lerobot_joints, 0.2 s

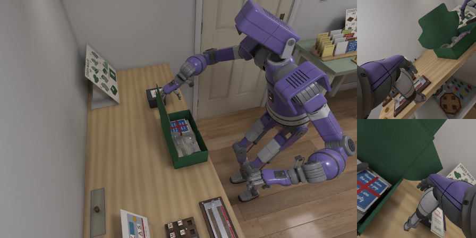R joints 70 50 -47 109 36 -80 42, 552 -237 936, 1 -11 -99, 100 1 1, 96, tips 15 -12 123, 21 106 124, 4 106 125, -12 107 121. L joints -14 31 53 123 88 -59 -40, 337 410 944, 39 -13 -91, -86 28 -41, 65, tips 15 -7 124, 21 -87 125, 4 -87 126, -13 -88 122. Torso joints 447. Base. Camera 761 779 1820, -17 -68 -71, -96 27 -2
{"right_j1.pos": 69.8, "right_j2.pos": 49.5, "right_j3.pos": -47.3, "right_j4.pos": 109.3, "right_j5.pos": 35.5, "right_j6.pos": -80.4, "right_j7.pos": 42.2, "right_grip.pos": 100, "right_thumb_x.pos": 14.7, "right_thumb_y.pos": -12.2, "right_thumb_z.pos": 122.7, "right_index_x.pos": 21.0, "right_index_y.pos": 105.7, "right_index_z.pos": 123.9, "right_middle_x.pos": 3.8, "right_middle_y.pos": 106.3, "right_middle_z.pos": 125.0, "right_ring_x.pos": -12.3, "right_ring_y.pos": 106.7, "right_ring_z.pos": 121.3, "left_j1.pos": -13.9, "left_j2.pos": 31.0, "left_j3.pos": 52.9, "left_j4.pos": 123.2, "left_j5.pos": 88.4, "left_j6.pos": -59.0, "left_j7.pos": -40.4, "left_grip.pos": 67, "left_thumb_x.pos": 14.7, "left_thumb_y.pos": -7.2, "left_thumb_z.pos": 124.5, "left_index_x.pos": 20.6, "left_index_y.pos": -87.0, "left_index_z.pos": 125.1, "left_middle_x.pos": 3.5, "left_middle_y.pos": -87.1, "left_middle_z.pos": 125.6, "left_ring_x.pos": -12.7, "left_ring_y.pos": -87.6, "left_ring_z.pos": 121.6, "t1.pos": 447.2, "forward.pos": 0.0, "left.pos": 0.0, "turn_left.pos": 0.0}

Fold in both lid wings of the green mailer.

{"right_j1.pos": 70.0, "right_j2.pos": 49.3, "right_j3.pos": -47.4, "right_j4.pos": 109.4, "right_j5.pos": 35.3, "right_j6.pos": -80.8, "right_j7.pos": 42.3, "right_grip.pos": 100, "right_thumb_x.pos": 14.8, "right_thumb_y.pos": -13.1, "right_thumb_z.pos": 122.8, "right_index_x.pos": 21.1, "right_index_y.pos": 105.7, "right_index_z.pos": 123.9, "right_middle_x.pos": 3.8, "right_middle_y.pos": 106.6, "right_middle_z.pos": 124.8, "right_ring_x.pos": -12.4, "right_ring_y.pos": 106.6, "right_ring_z.pos": 121.3, "left_j1.pos": -13.9, "left_j2.pos": 31.0, "left_j3.pos": 53.0, "left_j4.pos": 122.7, "left_j5.pos": 88.8, "left_j6.pos": -59.1, "left_j7.pos": -40.8, "left_grip.pos": 67, "left_thumb_x.pos": 14.9, "left_thumb_y.pos": -7.5, "left_thumb_z.pos": 124.9, "left_index_x.pos": 20.6, "left_index_y.pos": -87.0, "left_index_z.pos": 125.0, "left_middle_x.pos": 3.6, "left_middle_y.pos": -87.3, "left_middle_z.pos": 125.6, "left_ring_x.pos": -12.2, "left_ring_y.pos": -87.7, "left_ring_z.pos": 121.7, "t1.pos": 447.2, "forward.pos": 0.9, "left.pos": -7.3, "turn_left.pos": 0.0}
